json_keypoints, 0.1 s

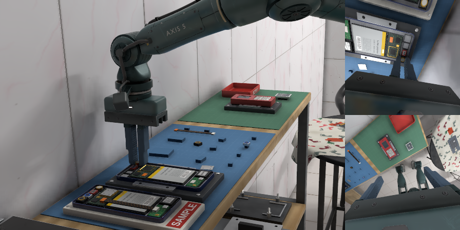R 416 30 282, 0 0 -100, 0 -100 0, 110. L 411 610 32, 0 2 -100, 96 29 0, 11. Camera -260 1240 382, 65 -71 -28, -75 -66 -4
{"right": {"points": [415.5, 29.7, 401.9, 415.6, 94.8, 281.9, 415.5, -35.2, 281.8]}, "left": {"points": [411.3, 608.4, 152.5, 425.7, 614.7, 32.5, 396.0, 605.8, 32.5]}}

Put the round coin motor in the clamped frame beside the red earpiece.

{"right": {"points": [415.4, 29.6, 401.9, 415.5, 94.7, 281.9, 415.4, -35.3, 281.9]}, "left": {"points": [411.2, 608.5, 152.6, 424.7, 614.4, 32.7, 397.0, 606.1, 32.6]}}
